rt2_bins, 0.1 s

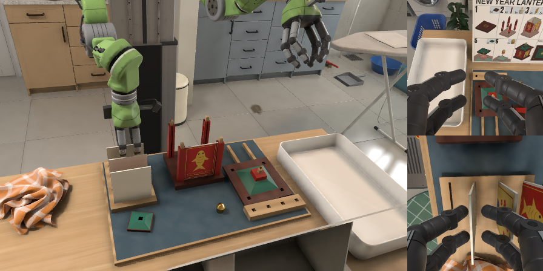R 501 -158 126, 1 0 -100, 100 0 1, 15, tips 18 -16 146, 18 16 146, -18 16 146, -18 -15 146. L 591 280 391, 65 0 -76, -1 -100 0, 22, tips 18 18 146, 18 -19 146, -18 -19 146, -18 19 146. Base. Camera 1200 -234 679, -75 31 -59, 33 94 8

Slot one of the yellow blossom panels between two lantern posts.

0 128 128 128 128 128 128 227 128 129 128 128 127 128 128 127 128 128 128 128 128 128 128 128 128 128 211 128 128 128 128 128 128 128 128 128 128 128 128 128 128 128
